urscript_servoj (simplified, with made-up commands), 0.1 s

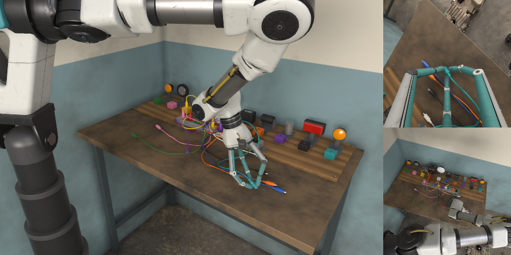R joints 62 104 -120 130 36 -64 -24, 167 -592 32, -10 -35 -93, 26 89 -37, 9, tips 0 -13 199, 9 5 198, -9 5 199. Torso joints 460. Base. Camera -589 -516 608, 88 13 -46, 14 -99 -1
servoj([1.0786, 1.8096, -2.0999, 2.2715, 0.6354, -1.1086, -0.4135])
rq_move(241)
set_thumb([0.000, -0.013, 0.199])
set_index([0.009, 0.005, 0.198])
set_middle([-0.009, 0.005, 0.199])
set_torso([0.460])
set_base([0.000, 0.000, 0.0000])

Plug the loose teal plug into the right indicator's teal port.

servoj([1.0819, 1.8509, -2.0510, 2.3212, 0.6713, -1.1515, -0.4512])
rq_move(255)
set_thumb([0.000, -0.002, 0.195])
set_index([-0.004, -0.002, 0.193])
set_middle([0.005, -0.004, 0.193])
set_base([0.000, 0.000, 0.0004])
